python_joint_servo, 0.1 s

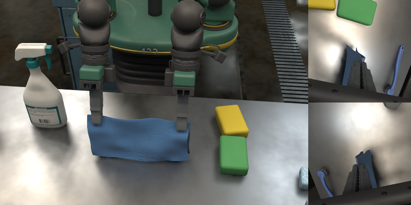R joints -18 20 -3 105 -7 36 110, 552 -89 114, 35 0 -94, -94 0 -35, 3. L joints -1 19 12 107 -14 35 -68, 552 121 113, 35 0 -94, 94 1 35, 3. Torso joints 614. Base. Camera 1203 132 786, -73 -9 -68, -11 99 -1
right.servo_j([-0.312, 0.343, -0.058, 1.826, -0.120, 0.630, 1.915])
right.gripper.move(0.003)
left.servo_j([-0.016, 0.327, 0.207, 1.865, -0.244, 0.613, -1.187])
left.gripper.move(0.003)
torso.move(0.614)
base.move(0.000, 0.000, 0.000)

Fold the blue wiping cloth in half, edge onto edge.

right.servo_j([-0.358, 0.287, -0.080, 1.985, -0.161, 0.520, 1.980])
right.gripper.move(0.006)
left.servo_j([-0.039, 0.270, 0.194, 2.014, -0.273, 0.519, -1.132])
left.gripper.move(0.000)
